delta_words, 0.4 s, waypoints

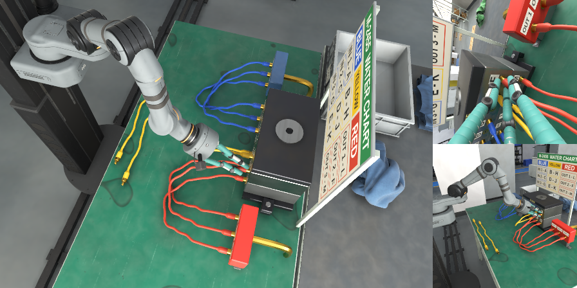R 133 928 423, 79 58 -21, -50 41 -76, 21. Base. Camera 1081, 5 88 48, 100 -6 0

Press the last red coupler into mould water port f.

R left 2 up 2 away 1 tipright 1 open 15 B500500500
